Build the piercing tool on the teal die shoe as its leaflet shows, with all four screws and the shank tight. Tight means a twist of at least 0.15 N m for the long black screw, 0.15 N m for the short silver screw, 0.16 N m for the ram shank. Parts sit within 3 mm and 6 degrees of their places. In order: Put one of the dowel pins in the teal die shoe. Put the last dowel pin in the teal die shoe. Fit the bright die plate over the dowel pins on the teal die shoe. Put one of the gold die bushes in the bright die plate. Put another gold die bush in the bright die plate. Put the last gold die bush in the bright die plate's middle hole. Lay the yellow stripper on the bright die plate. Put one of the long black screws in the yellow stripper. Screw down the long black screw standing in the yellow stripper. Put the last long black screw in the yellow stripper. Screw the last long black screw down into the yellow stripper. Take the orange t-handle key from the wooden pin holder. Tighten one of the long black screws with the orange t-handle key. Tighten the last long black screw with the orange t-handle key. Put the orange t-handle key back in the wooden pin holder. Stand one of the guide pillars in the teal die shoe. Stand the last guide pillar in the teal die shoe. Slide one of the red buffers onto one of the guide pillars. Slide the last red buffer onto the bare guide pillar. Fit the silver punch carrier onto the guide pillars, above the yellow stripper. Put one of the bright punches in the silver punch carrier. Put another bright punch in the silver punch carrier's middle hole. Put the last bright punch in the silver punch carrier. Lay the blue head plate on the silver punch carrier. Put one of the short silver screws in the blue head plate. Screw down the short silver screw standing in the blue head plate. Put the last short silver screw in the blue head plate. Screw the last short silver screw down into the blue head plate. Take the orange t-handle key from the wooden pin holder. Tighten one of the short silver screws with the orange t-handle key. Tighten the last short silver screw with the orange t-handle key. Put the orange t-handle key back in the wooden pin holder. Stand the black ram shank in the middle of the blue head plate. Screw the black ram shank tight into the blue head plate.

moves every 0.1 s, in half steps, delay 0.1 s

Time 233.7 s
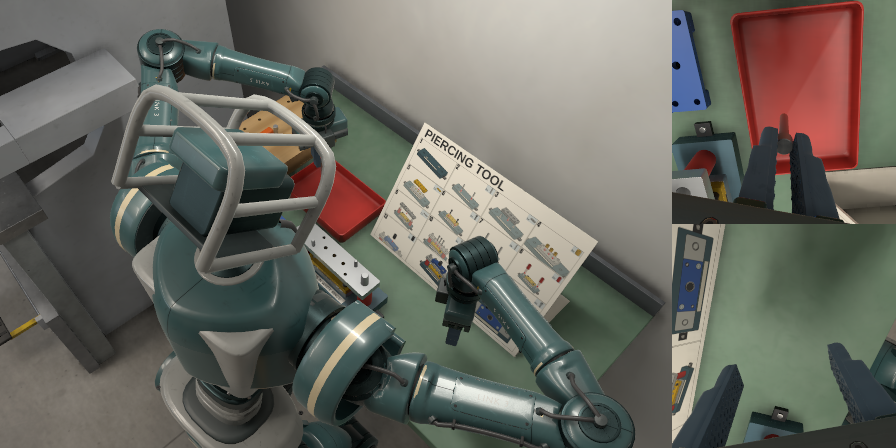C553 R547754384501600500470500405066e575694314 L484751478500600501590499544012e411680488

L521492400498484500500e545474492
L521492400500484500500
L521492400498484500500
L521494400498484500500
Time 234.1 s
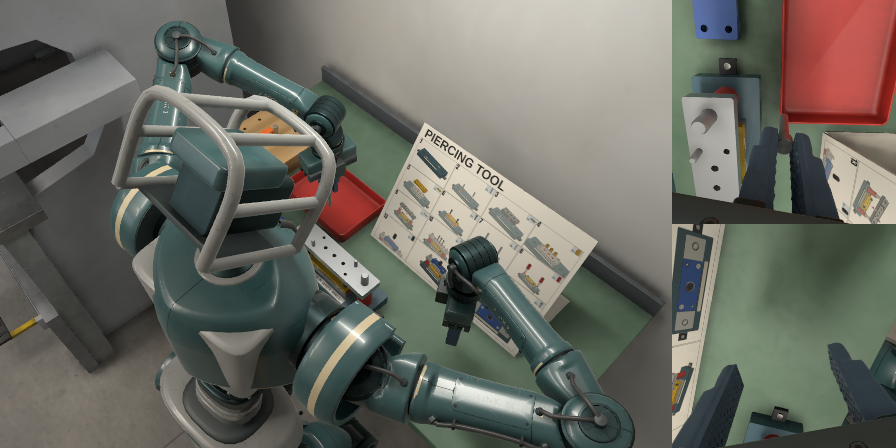C553 R547754384501600500470500405066e575694314 L489749456500600501584500555012e423674486

L521496400500484500500
L521496400500484500500e575472471
L521496404498484498500e572472464
L516500419498486500500
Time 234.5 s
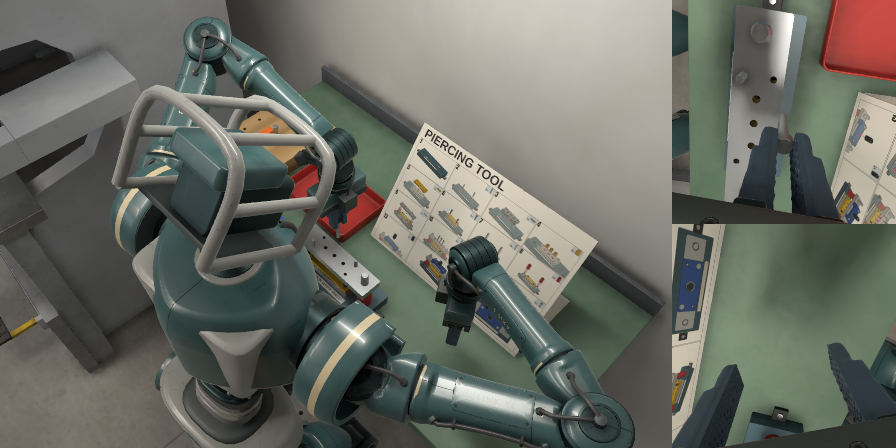C553 R547754384501600500470500405066e575694314 L493748434500600501577499564012e439669479

L511504443498490500500
L507504467
L503502486500498500500
hold
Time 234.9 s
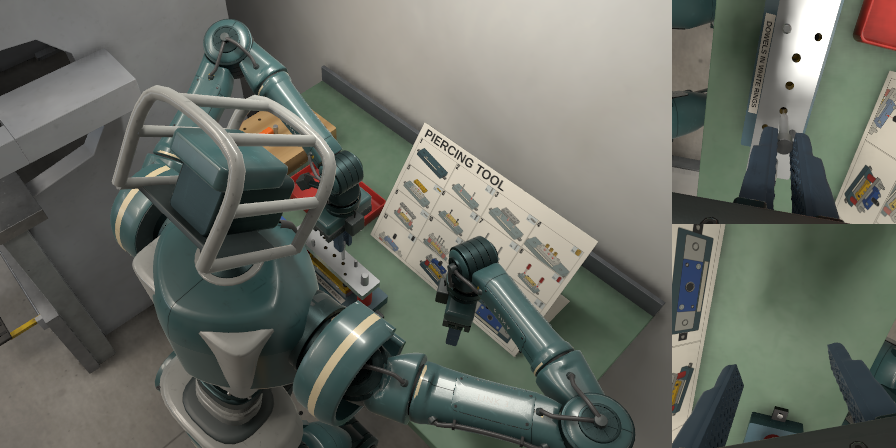C553 R547754384501600500470500404066e575694314 L495748425500600500573500568012e447667476

hold
hold
hold
L500512502
L500524504
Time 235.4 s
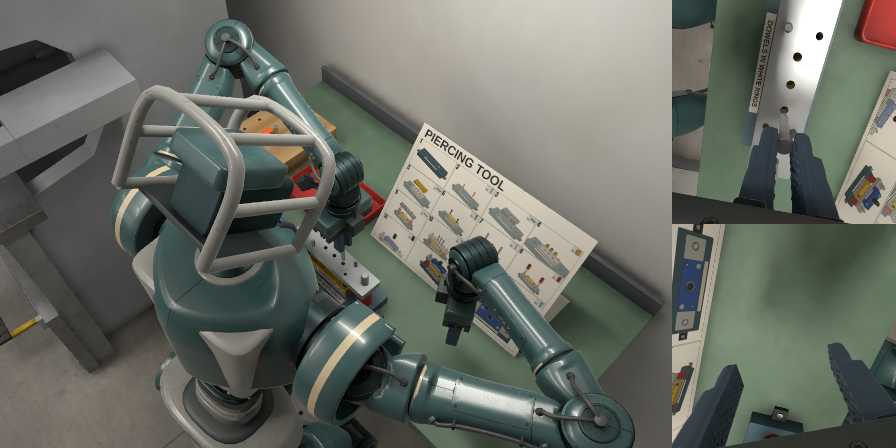C553 R547754384501600500470500405066e575694314 L495749425500600500573500568012e447668476

L500526502
L500520500
L500510500
L500504500
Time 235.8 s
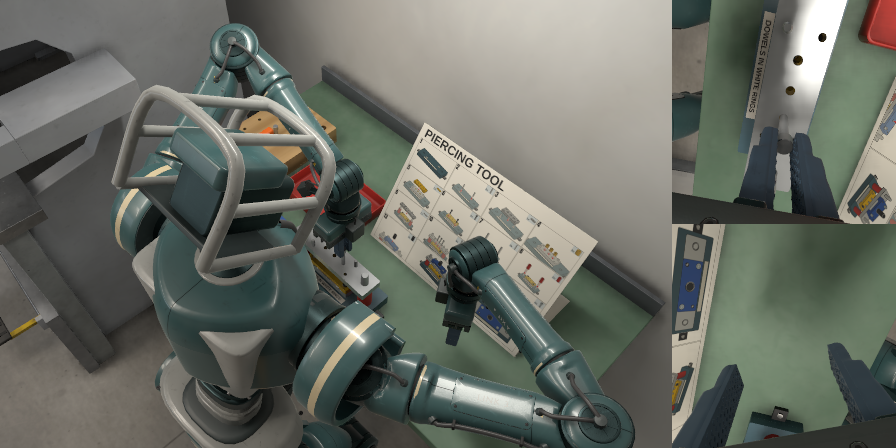C553 R547754384501600500470500405066e575694314 L495754425500600500573500568012e448670476

hold
hold
L500516500
L500532500
L500538500
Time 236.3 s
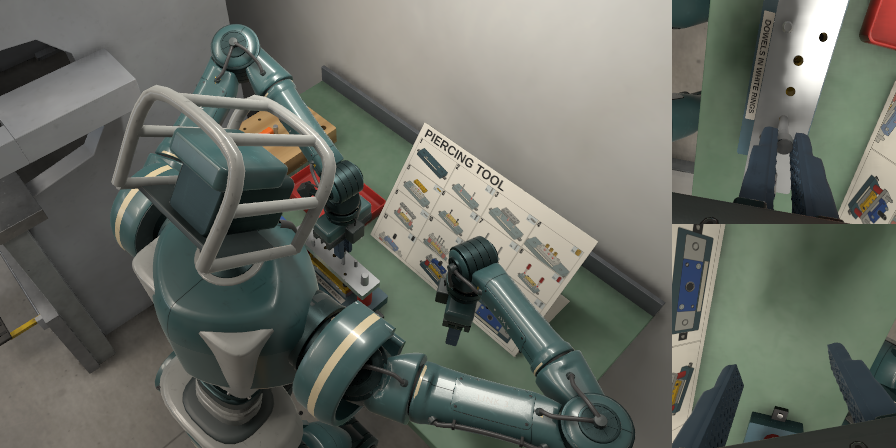C553 R547754384501600500470500405066e575694314 L495756425500600501573500568012e450672476

L500536500
L500530500
L500522500
L500512500
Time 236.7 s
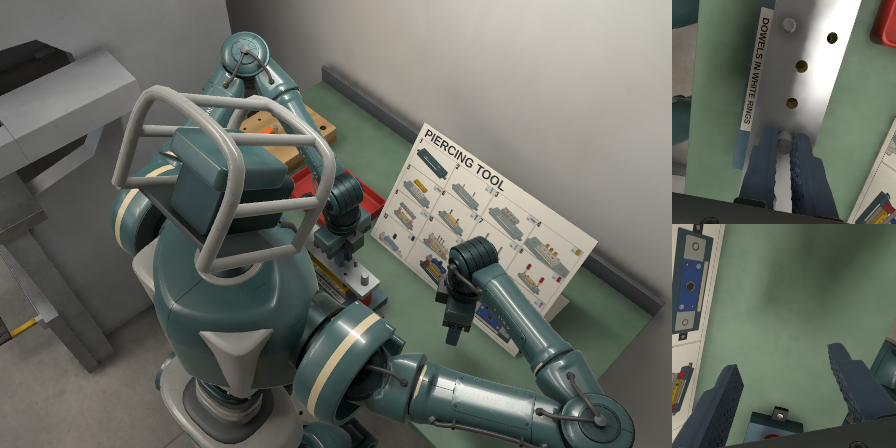C553 R547754384501600500470500405066e575694314 L495764425500600501573500568012e452675477

L500504500
hold
hold
L500504500500500500512
hold
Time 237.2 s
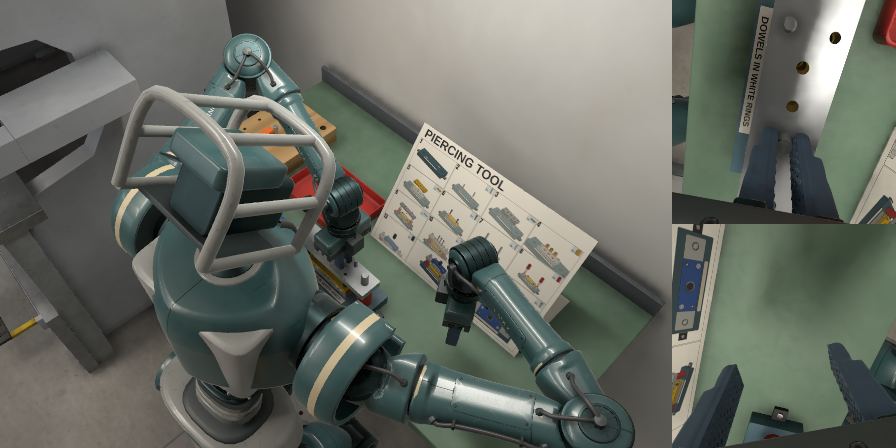C553 R547754384501600500470500405066e575694314 L495764425500600501573500568013e452675477

hold
hold
L498492502
L498474504500502500500
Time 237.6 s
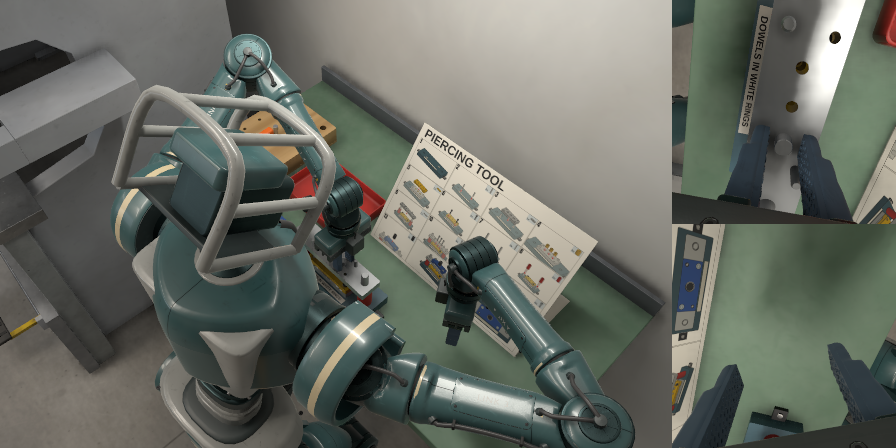C553 R547754384501600500470500405066e575694314 L495764425500600501573500568024e452675477

L494464522500504500500e467478509
L485466553500510500500e440484523
L475476578500514500503e419496533
L469488594500516500500e408508536
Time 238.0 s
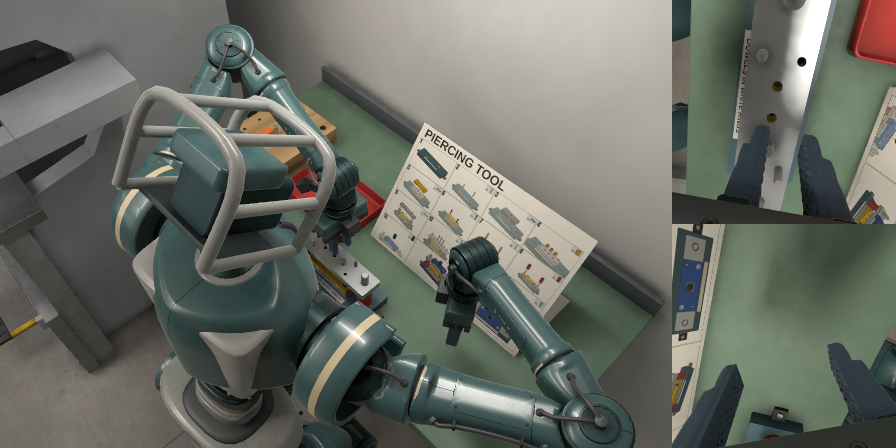C553 R547754384501600500470500405066e575694314 L492757436500600501578499563027e440672481

L471494602500518500500e409516532
L470498604500518500500e411518524
L469502602500518500500
L471504602502516502500
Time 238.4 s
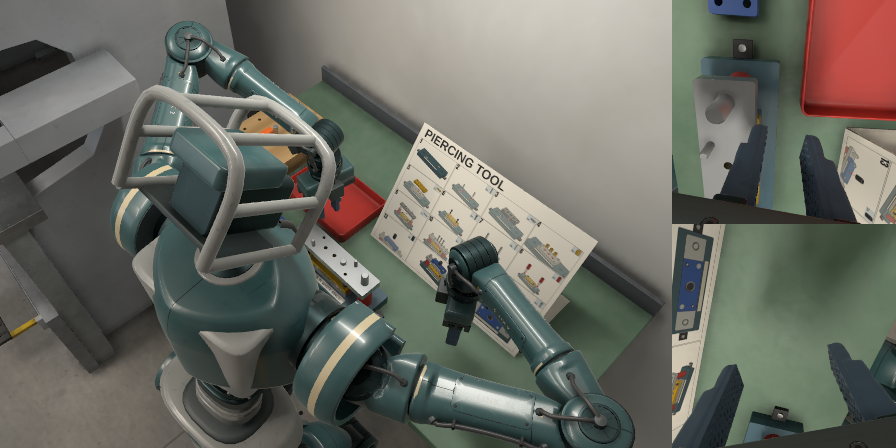C553 R547754384501600500470500405066e575694314 L485757459501600500586500552027e419677487

L471506602502516502500
L469508602500518500500
L469508602500518500500e448518501
L471510602502518500500e462512498
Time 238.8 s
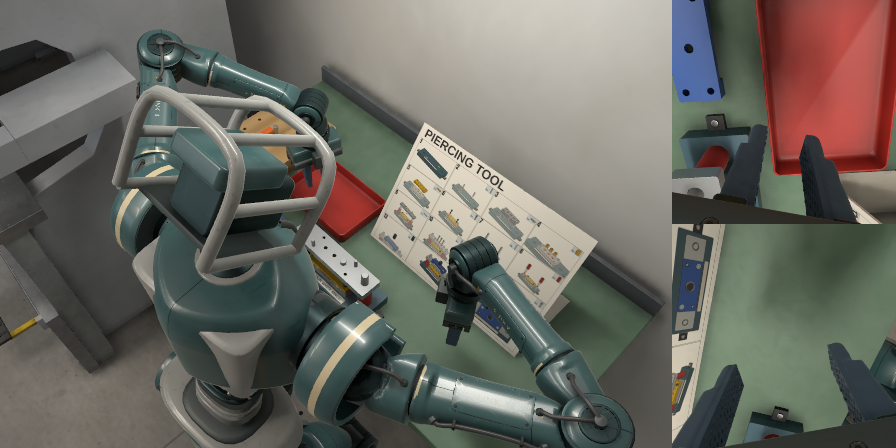C553 R547754384501600500470500405066e575694314 L478758482500600500592500540027e406682488

L473510602502518500500
L471510602500518500500
L469512602500518500500
L471512602502518500500
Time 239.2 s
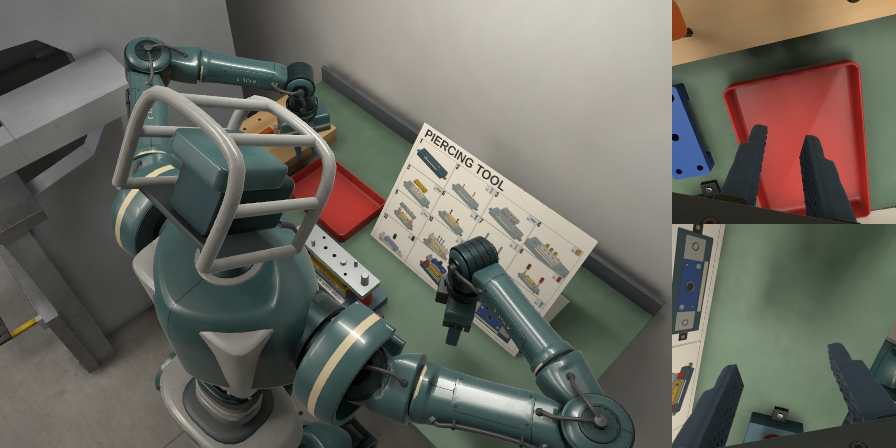C553 R547754384501600500470500405066e575694314 L471761504500600499596500527027e400686488

L471512602502518500500
L471514600502518500500
L473516600502518500500e518514506
L473518600502518500500e528514507
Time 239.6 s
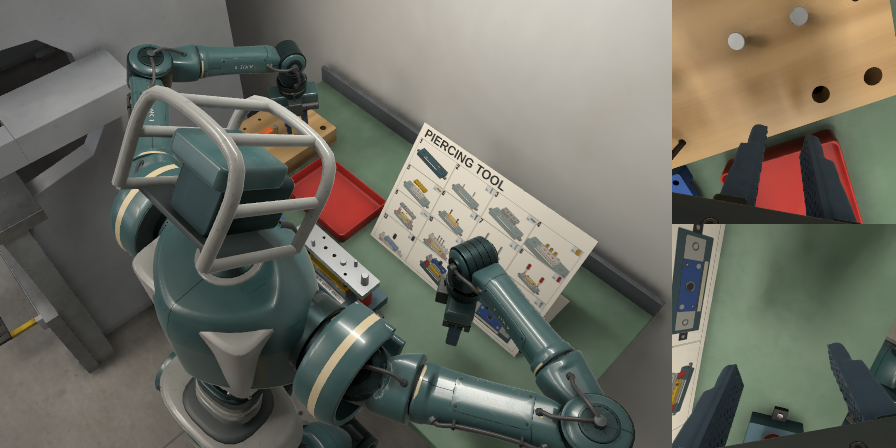C553 R547754384501600500470501405066e575694314 L464764527500600500599500514027e402690489

L476520588502514500500e530518507
L482522565502512500500
L490526539
L499530516
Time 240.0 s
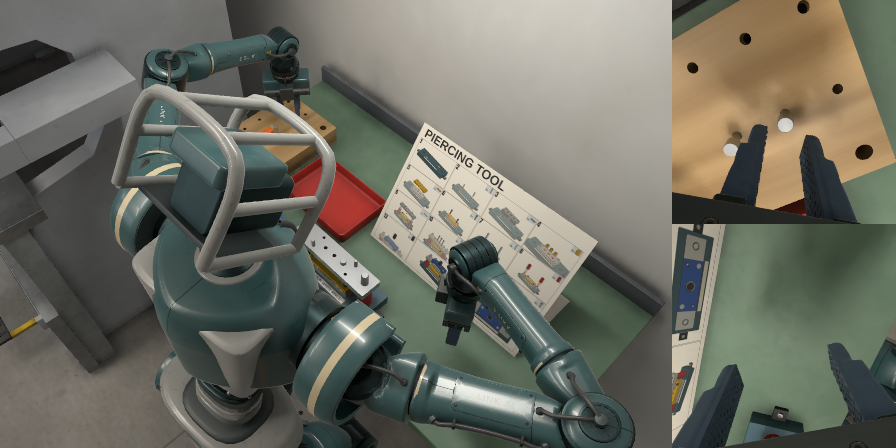C553 R547754384501600500470500405066e575694314 L459769542500600500600500506027e408695491

L502524504
L502512500500502500500
hold
hold
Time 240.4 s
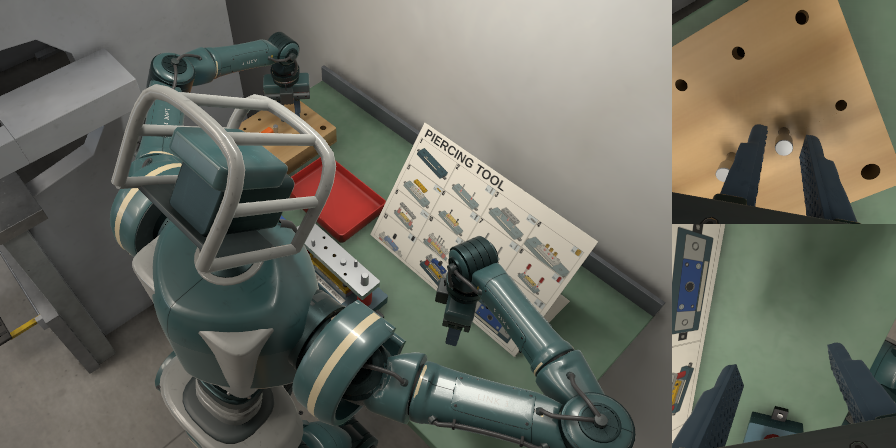C553 R547754384501600500470500405066e575694314 L460773542500600500600500505027e409697491

hold
L500500500500500500473
hold
hold
hold
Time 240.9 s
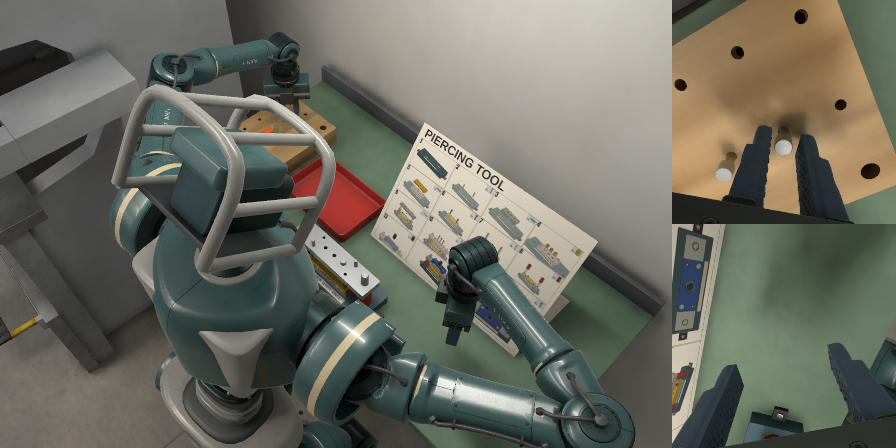C553 R547754384501600500470500405066e575694314 L460773542500600500600500505012e409697491

hold
hold
L500490500
L500470500
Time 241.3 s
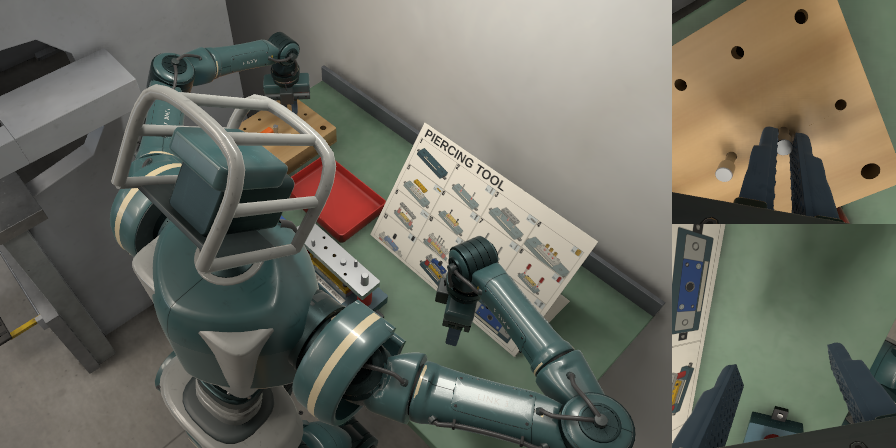C553 R547754384501600500470500405066e575694314 L460772542500600500600500505011e409696491

L500454500
L500444498
L506448480500496500500
L515462449500490500500
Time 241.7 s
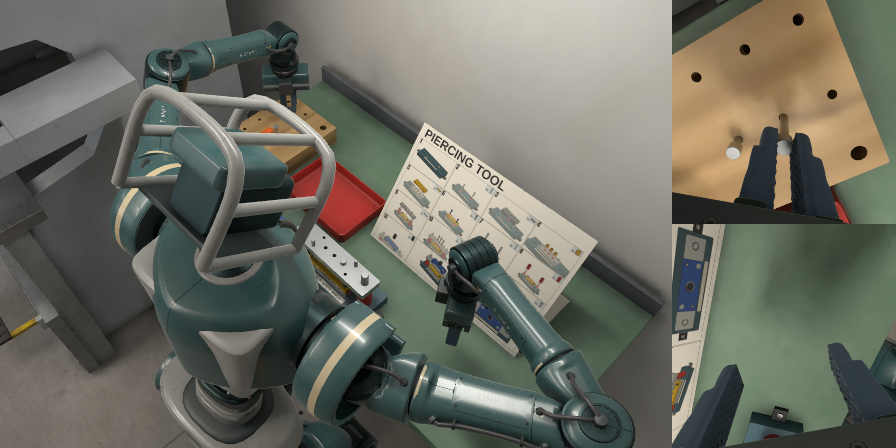C553 R547754384501600500470500405066e575694314 L460762542500600500600500505011e406692490

L519474421500486500500
L525480408500484500500e469474489
L527482402498482500500e479474490
L527484402498482500500
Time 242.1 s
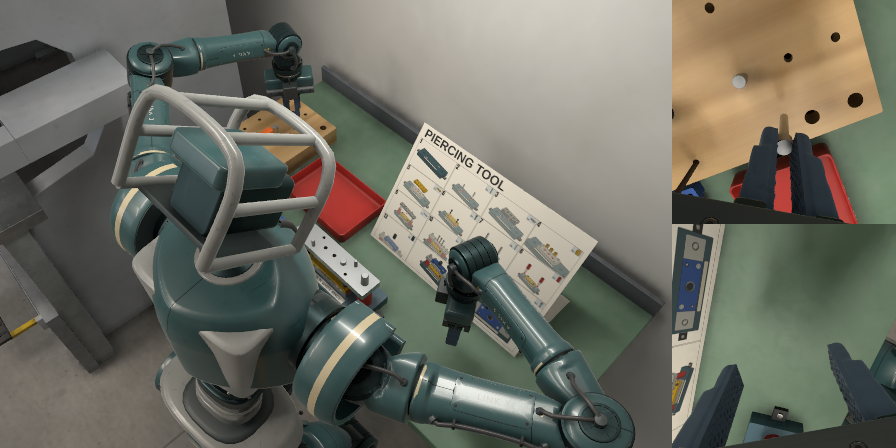C553 R547754384501600500470500405066e575694314 L465756524500600501599500516011e399686488

L525486402498482500500
L525488400498482500500
L527488400498482500500
L529488400498482500500e516478497
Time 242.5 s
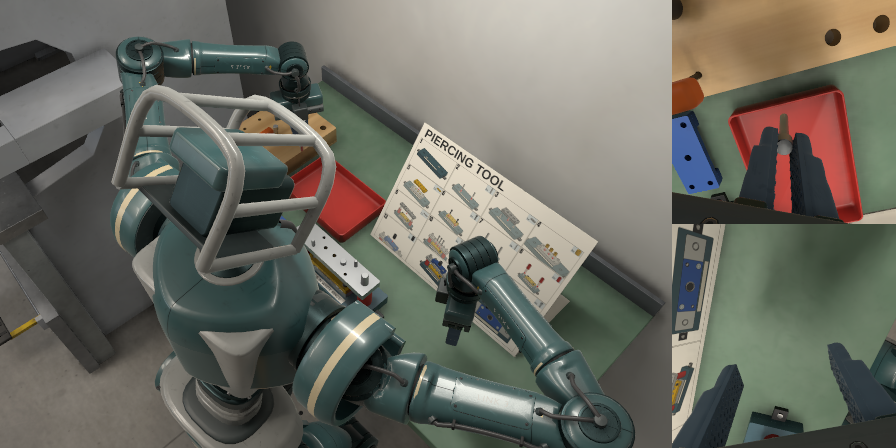C553 R547754384501600500470500405066e575694314 L470753502500600501596500530011e399683487

L529488400500482500500
L527490400500482500500
L527490402498482500500
L525492402498482500500
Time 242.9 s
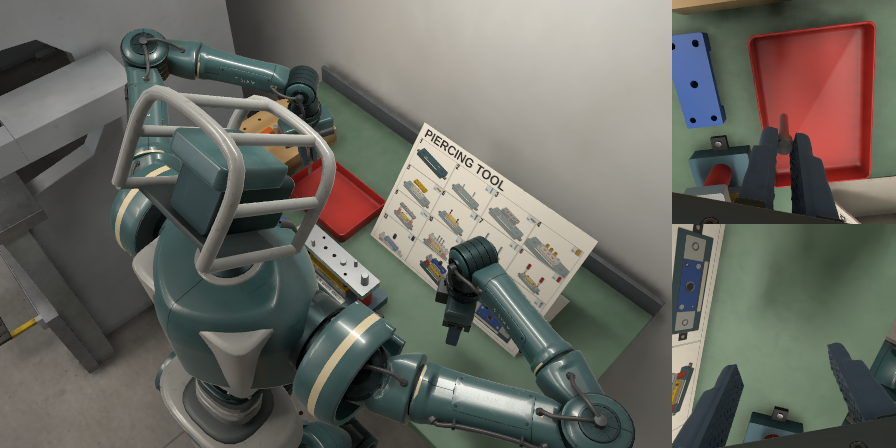C553 R547754384501600500470500405066e575694314 L477750480500600501591499543012e405678487

L527492400498482500500e551470495
L527492400498482500500e559468491
L527492402500482498500e566468486
L527494402500482500500e572468483
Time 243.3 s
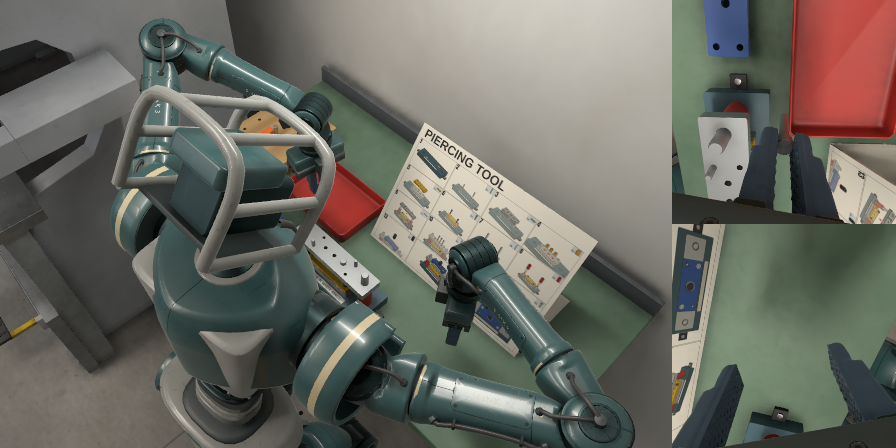C553 R547754384501600500470500405066e575694314 L483749458500600501584499555012e418671485

L527494402498482500500e576472479
L527496406498484500500e575474475
L521500422500486500500
L515506443500488498500
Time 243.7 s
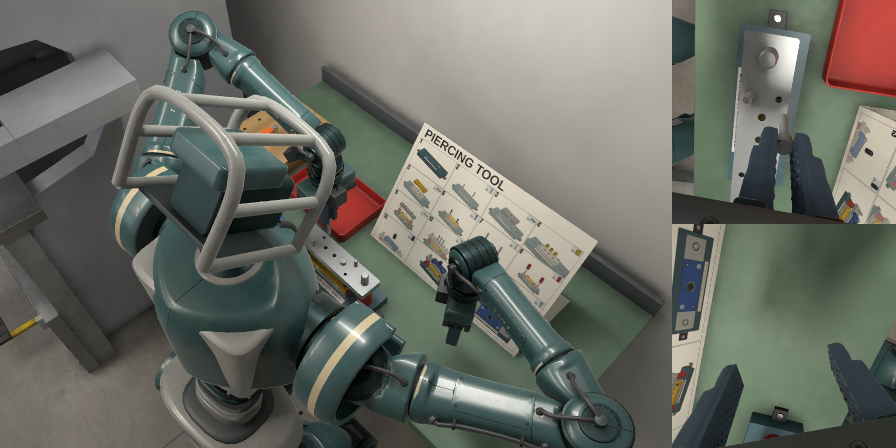C553 R547754384501600500470500405066e575694314 L489748437500600501576500565012e435665479

L509506467
L503502488498498500500
hold
L500500502
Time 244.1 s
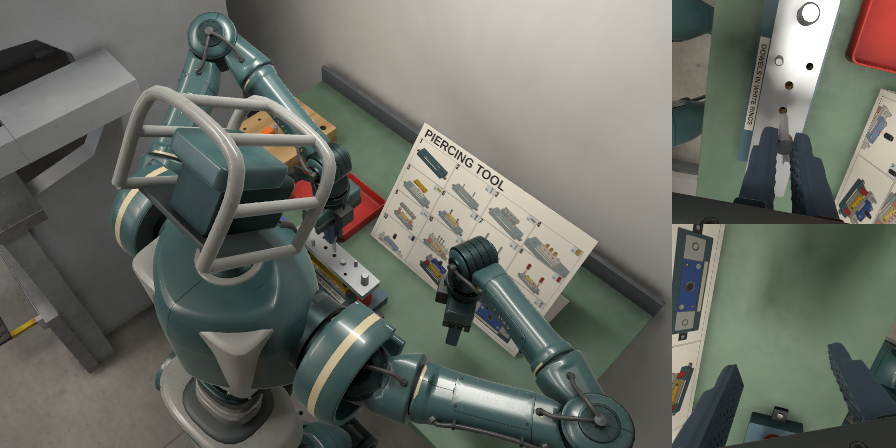C553 R547754384501600500470500404066e575694314 L490748430501600500573499568012e439665477

hold
L500506500
L498514500
L498518500
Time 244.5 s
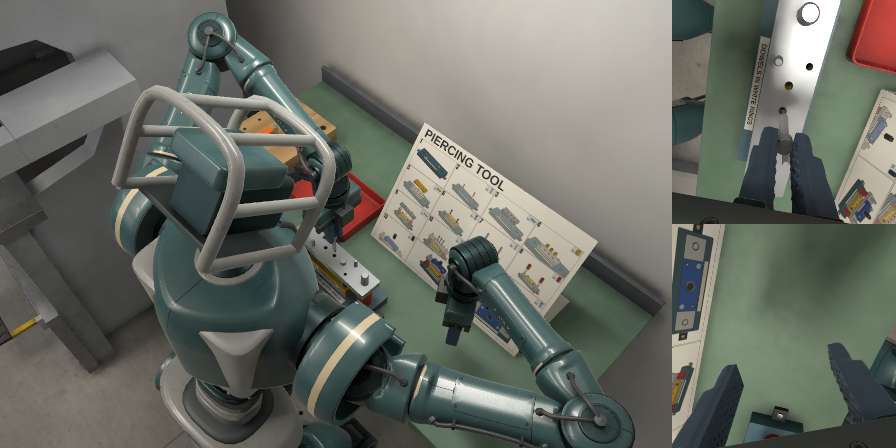C553 R547754384501600500470500405066e575694314 L490749430500600500573499568012e440666478

L500516500
L500514500
L500514500
L500510500
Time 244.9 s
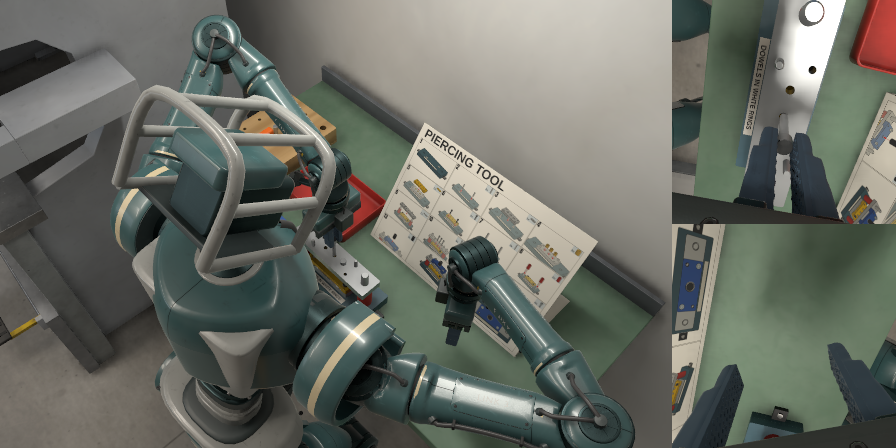C553 R547754384501600500470500405066e575694314 L490753430501600500573499568012e441667478

L500506500
hold
hold
hold
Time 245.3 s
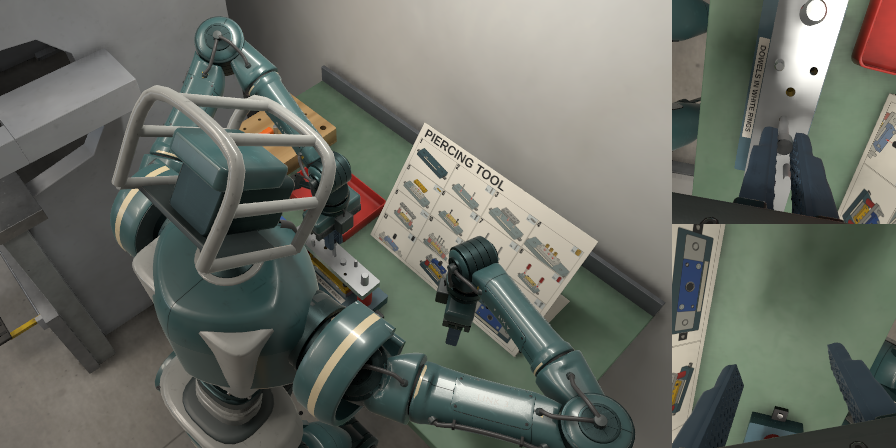C553 R547754384501600500470500405066e575694314 L490754430501600500573499568012e441667478

L500516500
L500532500
L500538500
L500536500
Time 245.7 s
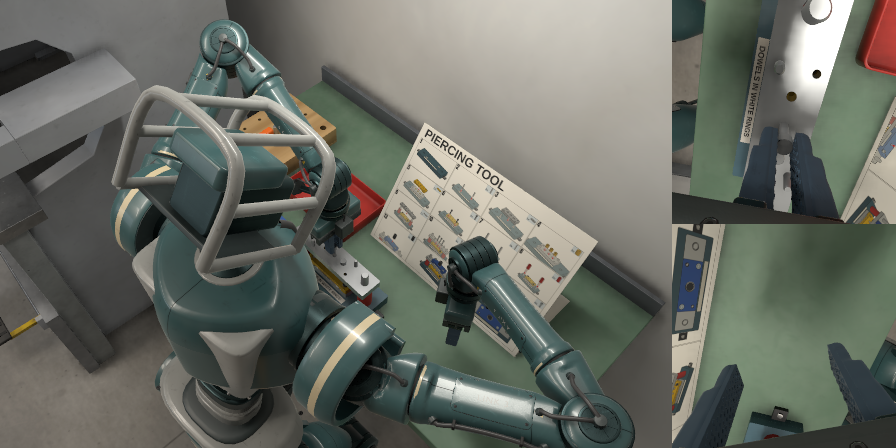C553 R547754384501600500470500405066e575694314 L490760430500600500573500568012e444670478

L500530500e514510497
L500522500
L500512500
hold
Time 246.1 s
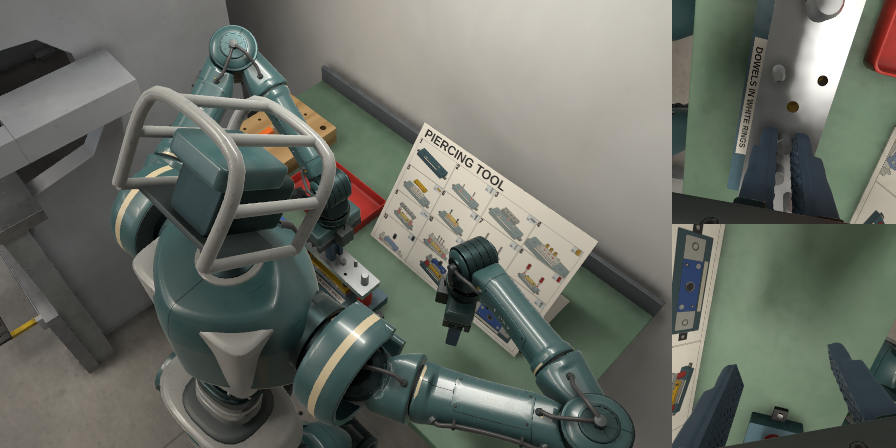C553 R547754384501600500470500404066e575694314 L490764430501600500573499568012e446672478

hold
L500504500500500500512
hold
hold
L498502500
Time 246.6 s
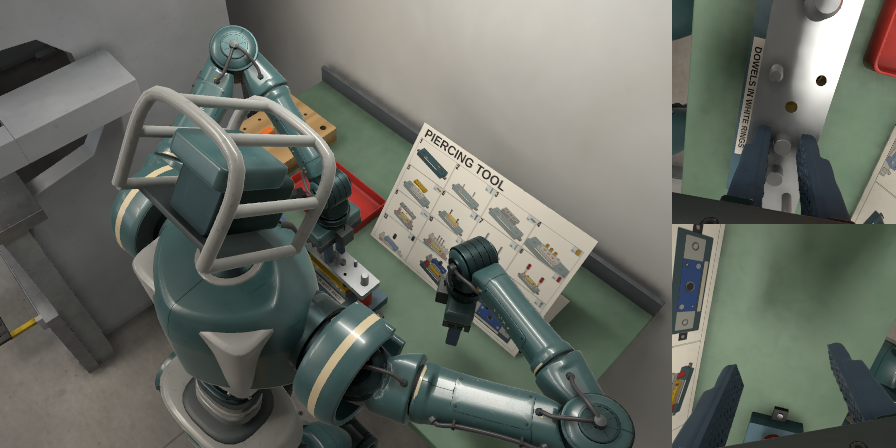C553 R547754384501600500470500405066e575694314 L490765430501600500573499568023e446672478

L498500500
L498486502
L495468508500502502500
L489456527500506500500
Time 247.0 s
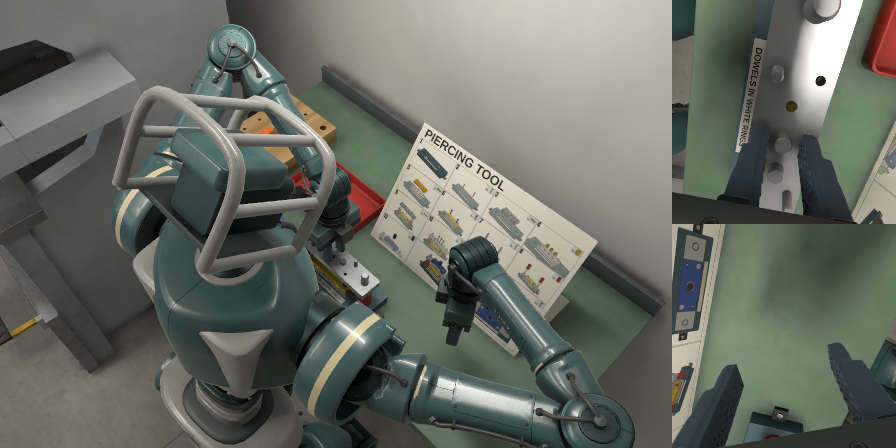C553 R547754384501600500470500405066e575694314 L490761431500600500574500568024e444671479

L481454552500510500503
L471456572500514500500
L468458583500516500500
L466464589500516500500e402504515
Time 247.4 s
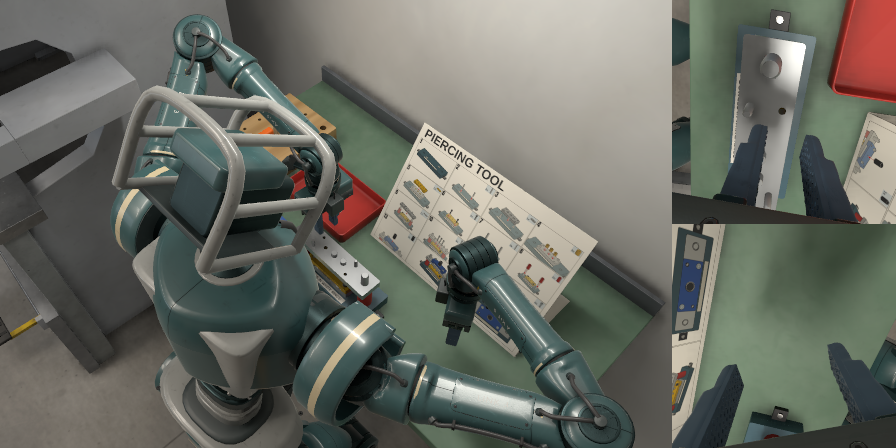C553 R547754384501600500470500405066e575694314 L484751446501600500580499560027e424670484

L465470591500518502500e411508510
L465472591500518502500e419514505
L465474593502516500500
L465478593502516500500
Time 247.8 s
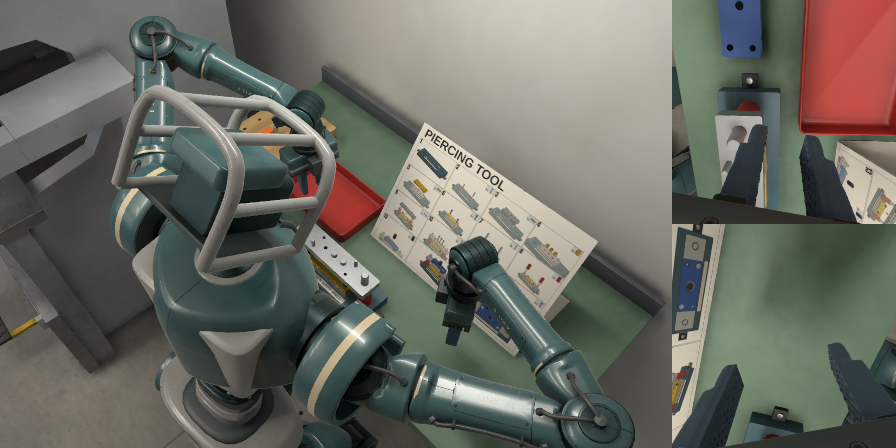C553 R547754384501600500470500405066e575694314 L476745466501600500587499549027e405673485

L465482593502518500500
L465486595502518502500
L465488597502518502500
L465492595500518500500e468516495
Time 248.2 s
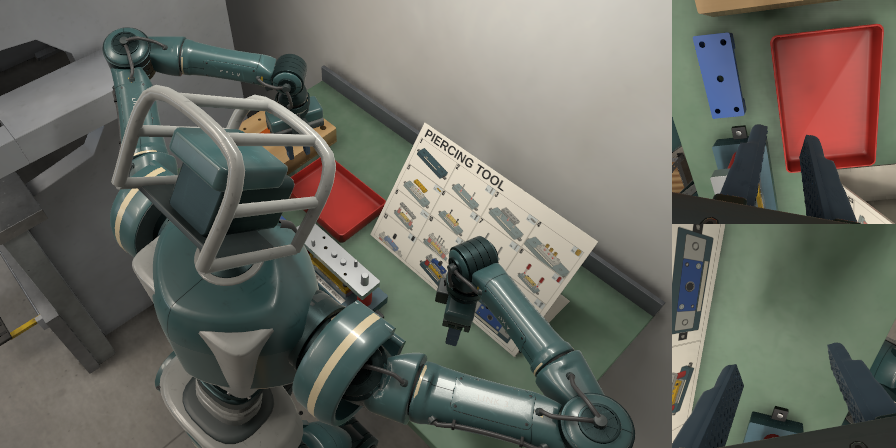C553 R547754384501600500470500405066e575694314 L468742488500600500593500537027e393679485

L463498595500516500500e474512496
L463504595502516500500
L465510595502518500500
L465520593502518500500
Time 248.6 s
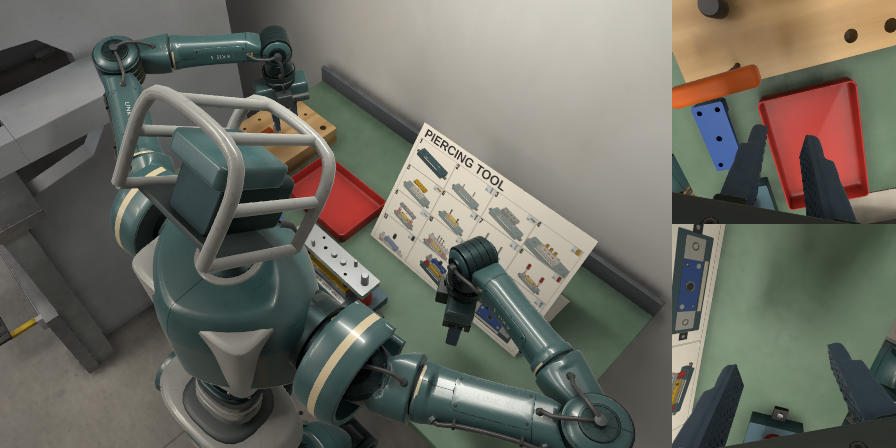C553 R547754384501600500470500405066e575694314 L460742509501600500597499524027e389682484

L467530591502518500500
L470544584502516500500
L473558574502516500500
L481574558502514500500e517520510
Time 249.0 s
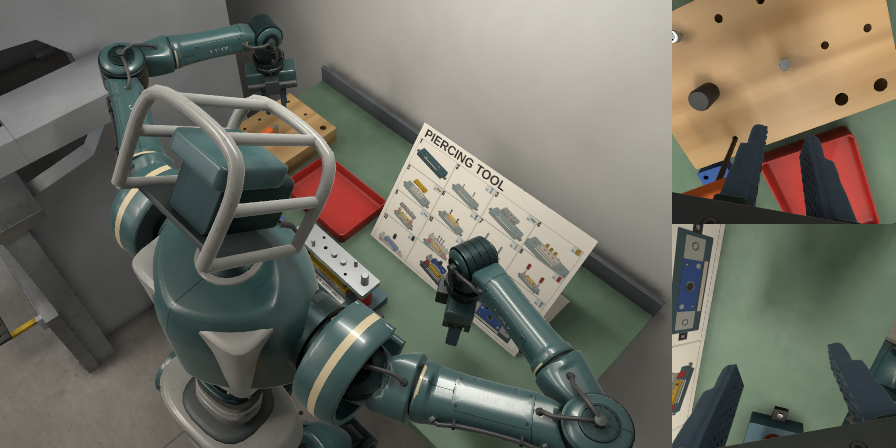C553 R547754384501600500470500405066e575694314 L453752527501600500599499512027e391687486

L486582543502512500500e521518510
L492574523502508500500e517522510
L499560510502504500500e511522507
L502546502e504524504
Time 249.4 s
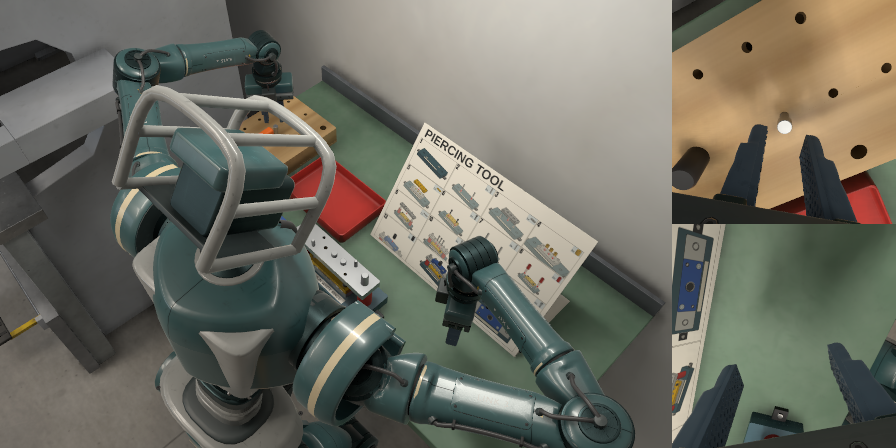C553 R547754384501600500470500404066e575694314 L451768534500600500600500505027e394692488

L502534500e498524502
L500518500
hold
hold
